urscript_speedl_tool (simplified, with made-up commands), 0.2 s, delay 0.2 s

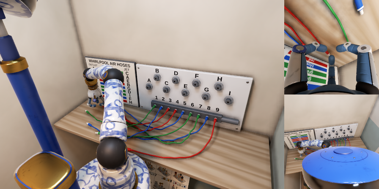R -354 684 1076, -2 99 16, -95 -7 30, 27, tips 0 -22 132, 18 11 133, -18 11 133. Base. Camera 1655, -4 50 86, 100 7 0

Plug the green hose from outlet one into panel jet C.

speedl(in_tool([0.002, 0.031, 0.022, 0.00, 0.03, 0.01]), a=5)
rq_move(206)
set_thumb([0.000, 0.000, 0.000])
set_index([0.000, 0.000, 0.000])
set_middle([0.000, 0.000, 0.000])
set_base([0.000, 0.000, 0.00])
